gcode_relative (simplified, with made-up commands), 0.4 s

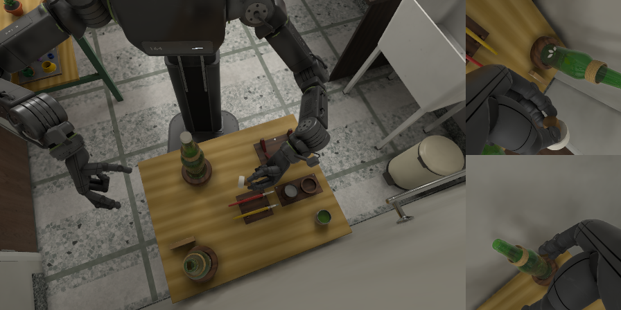R 537 -103 426, 15 87 -46, 81 -38 -46, 69, tips 13 -1 105, 19 79 107, 5 82 106, -8 34 56, -18 33 50. L 501 191 309, 31 -94 11, -39 -2 92, 8, tips 13 -29 104, 20 -50 106, 5 -49 105, -8 -36 47, -18 -35 43. Base. Camera 692 121 998, -36 3 -93, 3 100 2

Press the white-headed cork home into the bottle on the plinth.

T1 G91 G1 X-10.8 Y84.9 Z1.1 A12.7 B1.8 C-3.2 S61.4
T1 M100 (thumb) 0.1 5.0 -0.1
T1 M100 (index) 0.9 7.5 -0.6
T1 M100 (middle) 0.0 -5.0 0.0
T2 G91 G1 X10.2 Y-45.5 Z40.6 A-14.9 B5.2 C2.2 S0.0
T2 M100 (thumb) -0.5 -0.5 0.3
